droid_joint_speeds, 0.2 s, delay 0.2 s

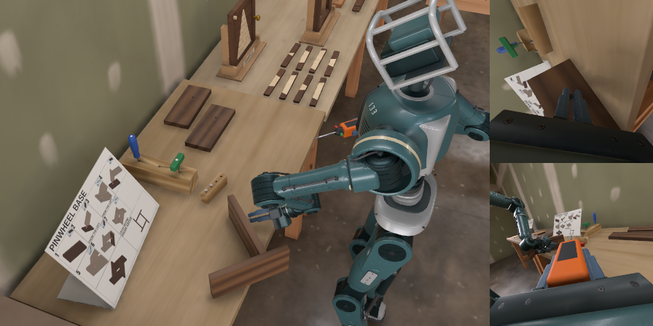R joints -57 6 28 122 -54 65 -110, 212 -235 977, 72 69 -1, 69 -72 0, 42. L joints 73 20 -143 108 3 -97 -159, 428 192 856, 85 27 -45, -52 47 -71, 9. Torso joints 496. Base. Camera 1 1225 2240, 28 -65 -71, -92 -38 -2

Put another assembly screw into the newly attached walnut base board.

[0.00, 0.00, 0.00, 0.00, 0.00, 0.00, 0.00, 0.71, 0.00, 0.00, 0.00, 0.00, 0.00, 0.00, 0.00, 0.51, 0.000, 0.000, 0.000, 0.00]
